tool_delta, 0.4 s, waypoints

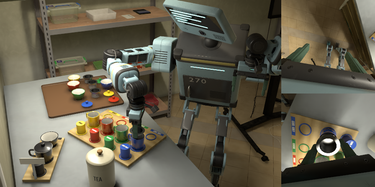R -17 784 1137, 0 100 1, -21 1 -98, 67. L 457 597 1163, 0 100 0, -94 0 33, 110. Base. Camera 1654, 0 46 89, 100 0 0

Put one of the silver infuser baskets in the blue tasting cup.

R501500527499500500490 L500500500 B500500500
